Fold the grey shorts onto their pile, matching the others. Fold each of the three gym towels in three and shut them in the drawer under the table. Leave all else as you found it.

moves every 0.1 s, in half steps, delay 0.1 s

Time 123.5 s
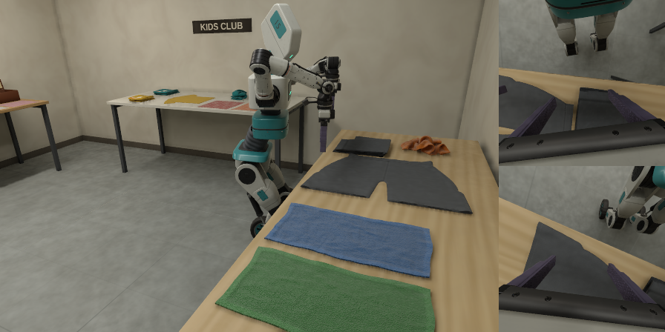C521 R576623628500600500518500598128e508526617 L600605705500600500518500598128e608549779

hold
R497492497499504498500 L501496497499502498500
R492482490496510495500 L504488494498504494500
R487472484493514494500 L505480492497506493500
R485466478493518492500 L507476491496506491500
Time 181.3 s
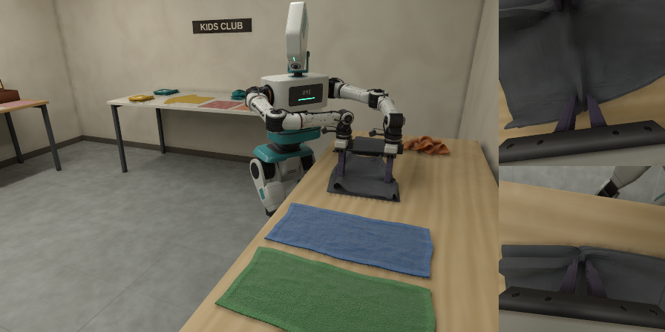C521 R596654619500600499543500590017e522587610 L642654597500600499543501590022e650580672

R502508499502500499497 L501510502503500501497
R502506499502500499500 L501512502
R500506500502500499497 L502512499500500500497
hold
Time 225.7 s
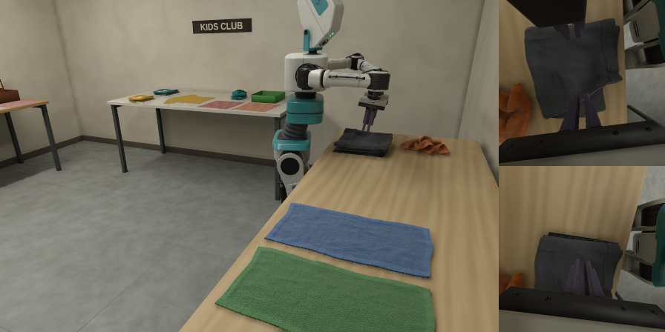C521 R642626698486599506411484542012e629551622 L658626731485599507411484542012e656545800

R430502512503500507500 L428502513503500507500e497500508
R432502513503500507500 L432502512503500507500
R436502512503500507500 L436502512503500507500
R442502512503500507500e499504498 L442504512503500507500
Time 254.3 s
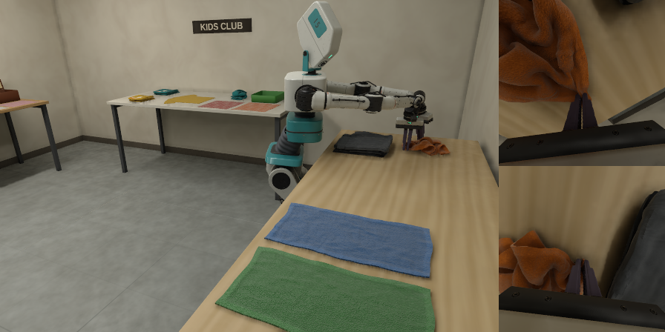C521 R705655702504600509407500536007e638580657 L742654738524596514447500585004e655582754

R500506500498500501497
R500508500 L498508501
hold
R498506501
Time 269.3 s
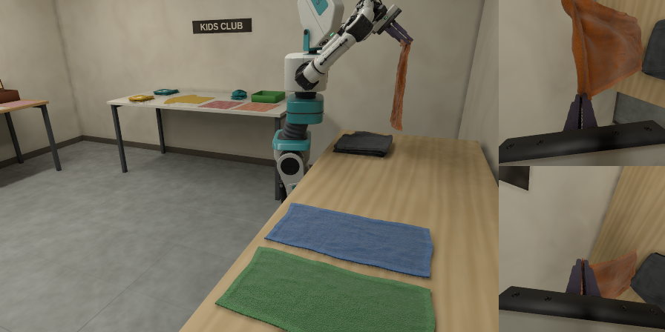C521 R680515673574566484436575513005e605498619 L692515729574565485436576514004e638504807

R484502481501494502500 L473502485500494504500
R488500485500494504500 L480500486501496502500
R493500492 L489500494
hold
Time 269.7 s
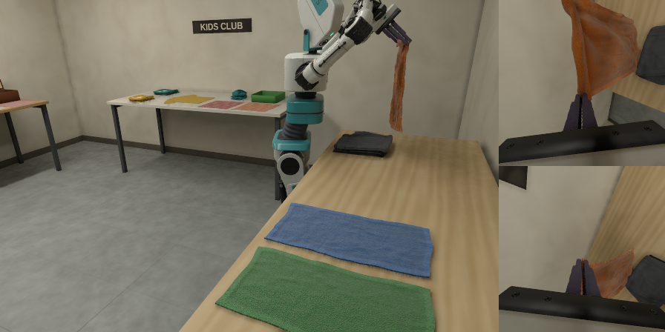C521 R677515670573567487434574511005e603500615 L687515726574566487435575512004e638502804

hold
hold
hold
L500500500500498500500
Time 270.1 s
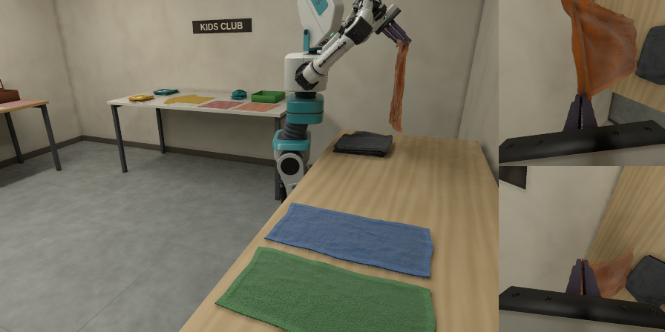C521 R677515670573567487434574511005e602500615 L687515726574566487435575512004e638502803

B499500501
B497500507
B494500516
B490500525
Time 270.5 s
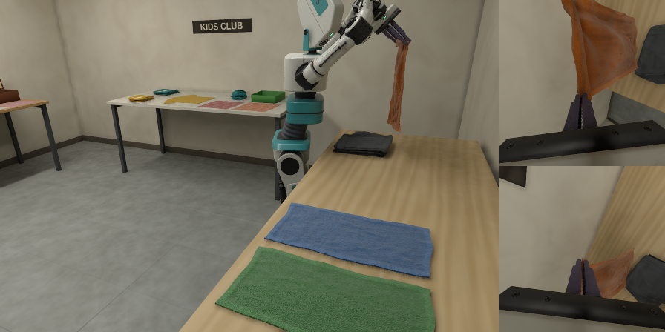C521 R677515673573567488433574510005e604500616 L686515729574566489434575511004e634501805

R499500503 B487500534
R499500503 L497500503 B483499542
B480499550
B477499557
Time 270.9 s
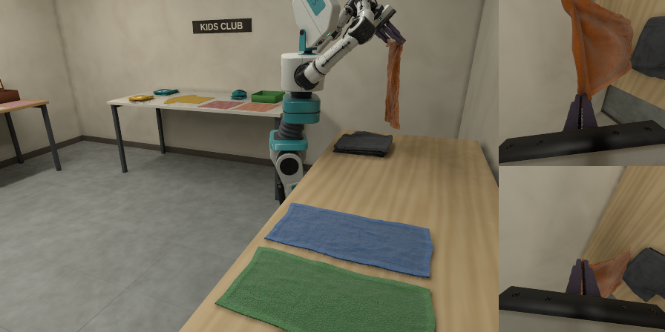C521 R675516689574567497433574502005e609500624 L677516746575566498434575502004e616502815

R499498503 L498498501 B475499563
B473498568
B471498573
B470498577
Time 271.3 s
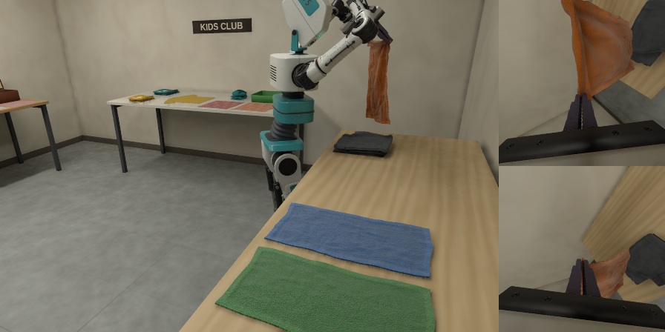C521 R668515714573567512434574488005e616500637 L657515770574566514435575489004e584502825

R498500501502498499500 L498500501 B469497579
R498500501 B468497580
B468498581
R499498498 B469498580
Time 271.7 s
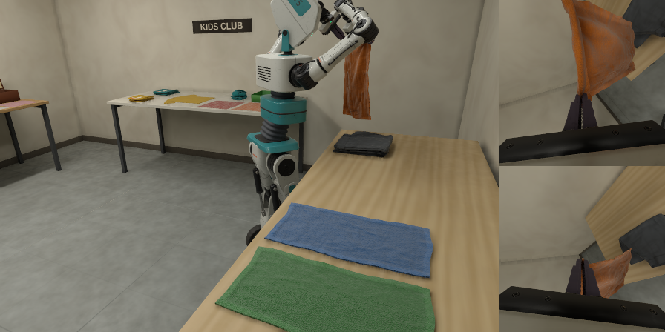C521 R652516742567567531439574472005e621500654 L628515793568566531439575473004e544502829

B470498578
B470498575
B472498572
B474498567
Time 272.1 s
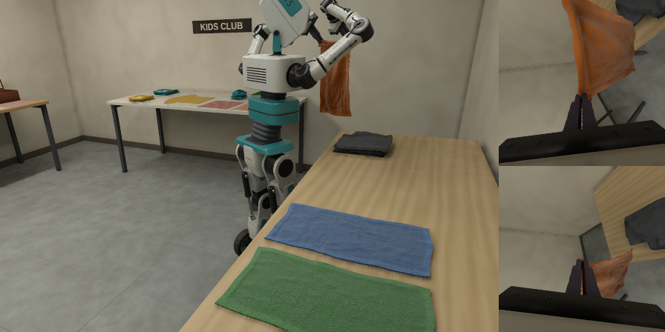C521 R631515763559567545447574459005e621500671 L596515808559566546447575460004e506502824

B476498560
B478499553
R501500497 B482499547
L502500499 B485500539
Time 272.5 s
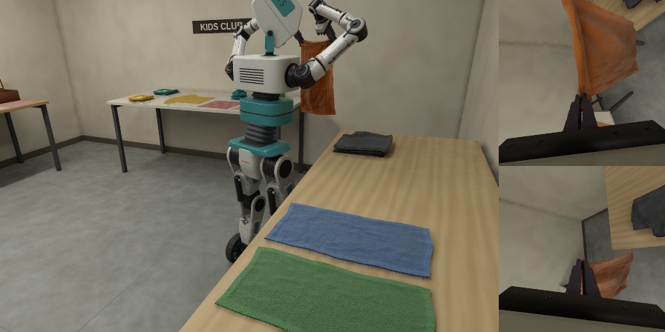C521 R613515775550567555455574451005e619500682 L571515814551566555455575452004e480502814

B488500530
B492500521
R504500499 L502500499 B495500512
L504500499e498494494 B497500504
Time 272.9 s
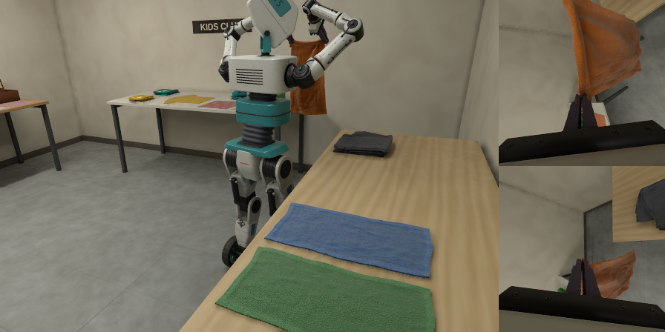C521 R606515779547567558458574448005e618500687 L561515815547566559458575449004e471502809

B491500500
B480500499
B468500500
R493496492501500497500 B458500500
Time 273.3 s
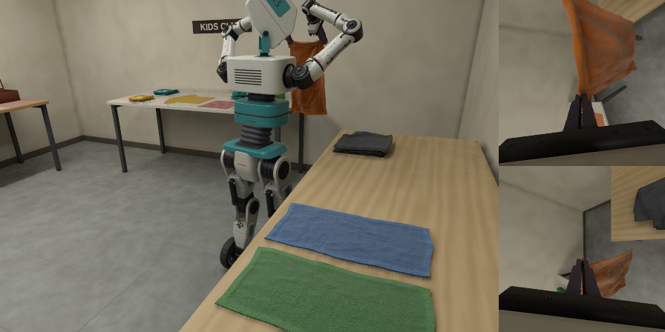C521 R603516776546567558458574447005e616500684 L558516811546567558458574448004e467501805

B449500500
B442500499
R499498498 B437500499
B435500499
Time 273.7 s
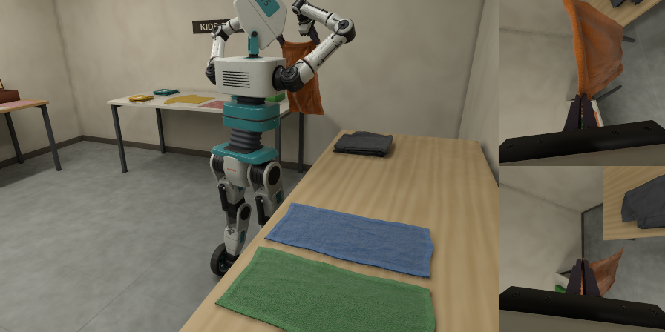C521 R586516754547567558458574448005e598500661 L541516790547566559458575449004e449501783

B436500500
B438500500
B443500499
B449500499
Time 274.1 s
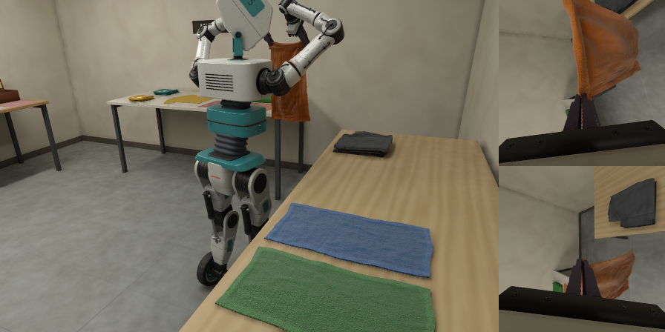C521 R568515732547567558458575448005e581500640 L524515768547566559458575449004e432501762

B458500500
R503502503498500501500 B468500500
R503502503 B479500500
L504502505498500501500 B490500500
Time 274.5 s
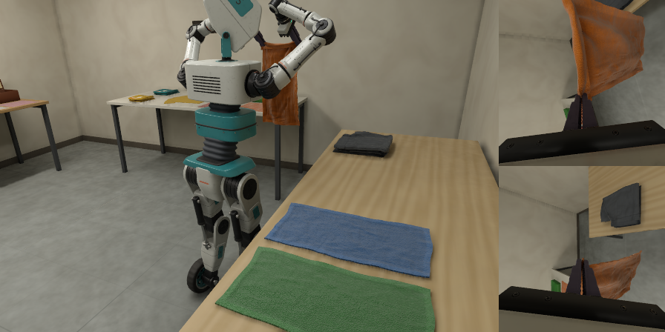C521 R559515720547567558458574448005e571500628 L514515756547566559458575449004e423501750

B498500497
B501500491
B501500483
B500500475
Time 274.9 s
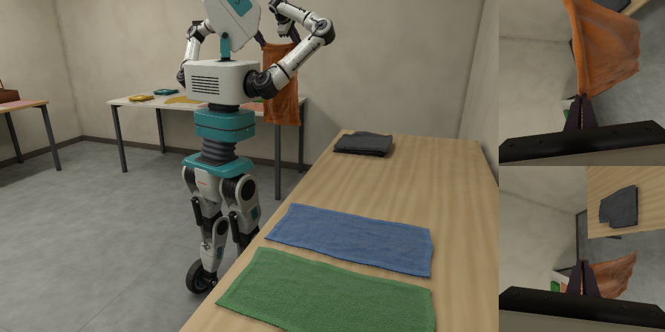C521 R561516718548567556457574449005e571500625 L518516755548567557456574450004e426501751

B499500468
B499500461
L502500499 B500500454
R501500497 B500500448
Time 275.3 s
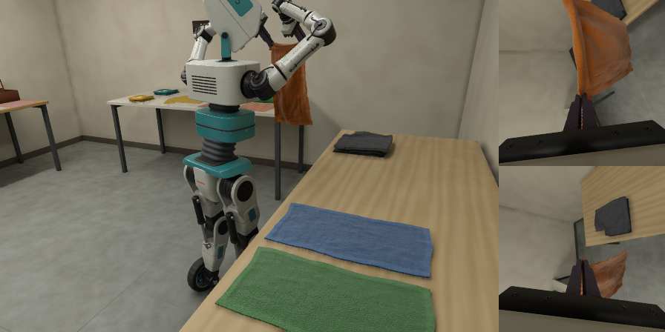C521 R569515705555567550451574454005e568500612 L530515747554567551451574455004e439501754

R501500497500502500500 B500500442
B500500437
L499500498 B500500432
B500500428
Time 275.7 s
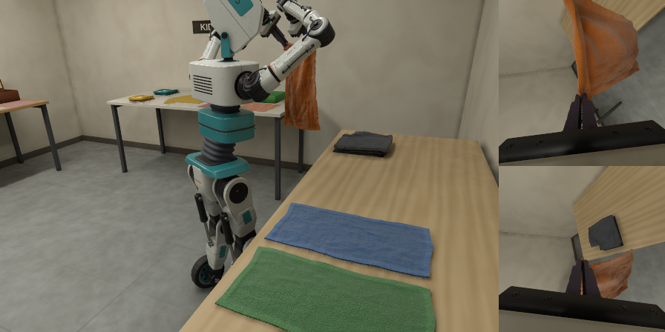C521 R578515686562567540444574463005e563500598 L547515734562567541444574463004e454501755

R501500497 B500500424
L499498498502502499500 B500500422
B500500420
L500500500 B500500418
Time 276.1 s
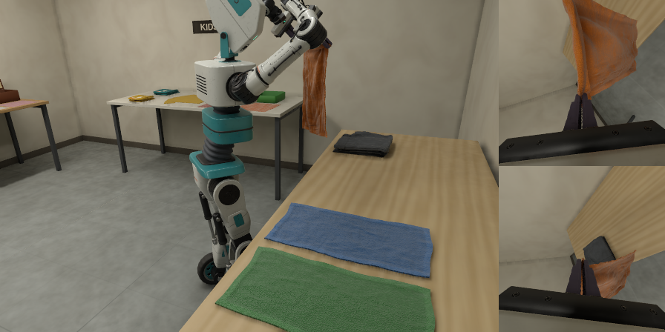C521 R586515653571567523436574479005e546500569 L568515707571566524437575480004e487501751

B500500417
B500500417
B500500418
B500500419
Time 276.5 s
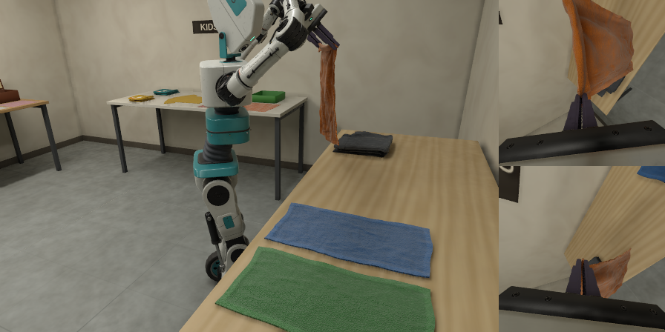C521 R585515624574567506433574493005e530500554 L580516681574566507434575495004e508501744

B500500421
B500500424
B500500428
B500500432
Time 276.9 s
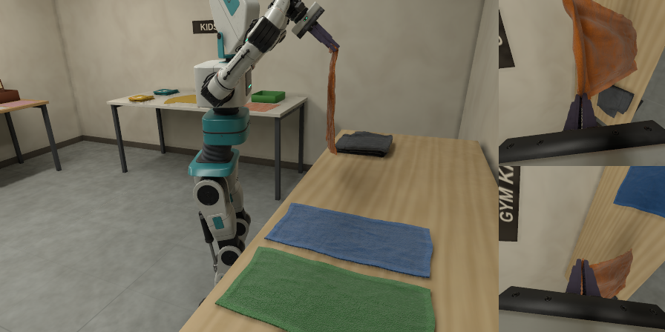C521 R576515591573567487434574511005e502500536 L586516648574566488435575512004e535501725

B500500436
B500500442
R501500502 B500500448
B500500454
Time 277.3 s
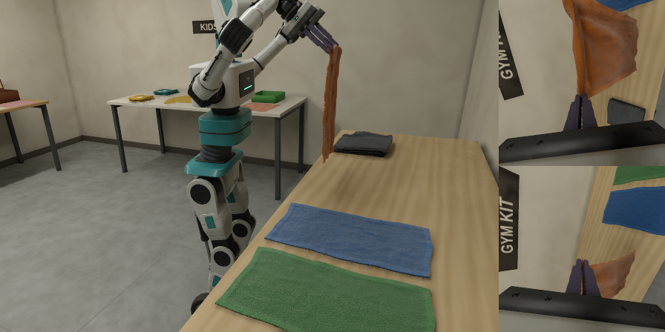C521 R565515571569567474437574523005e482500530 L585516624570566475438575524004e549501709

L499498503 B500500460
B500500467
L501500502 B500500475
R501500502 B500500483
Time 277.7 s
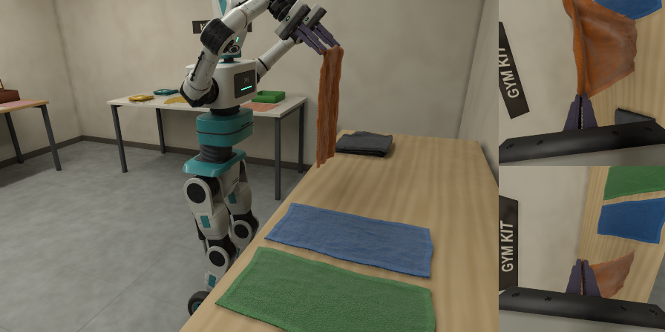C521 R557515560566567467440574529005e470500528 L582515611567566467441575530004e556501700

L501500504 B500500490
hold
R501500502
L500500500
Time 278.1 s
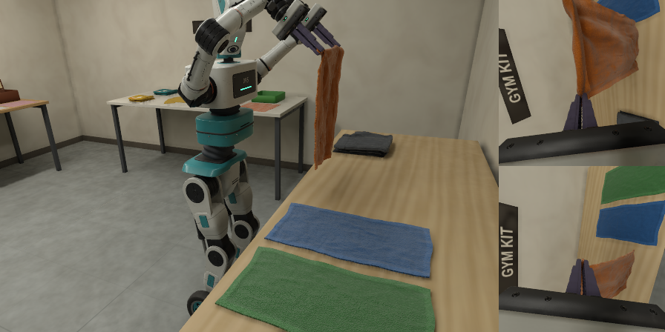C521 R556515559566567466440574530005e469500528 L582515610567566466441575531004e557501698

hold
hold
hold
hold
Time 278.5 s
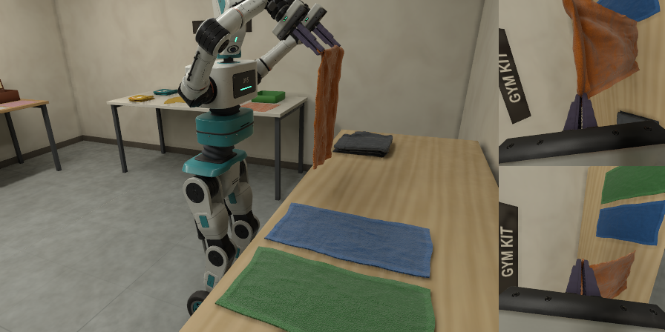C521 R556515559566567466440574530005e469500528 L582515610567566466441575531004e557501698

hold
hold
hold
hold
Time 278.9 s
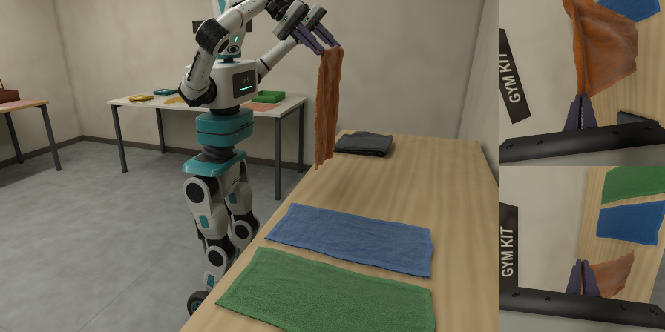C521 R556515559566567466440574530005e469500528 L582515610567566466441575531004e557501698

hold
hold
hold
hold
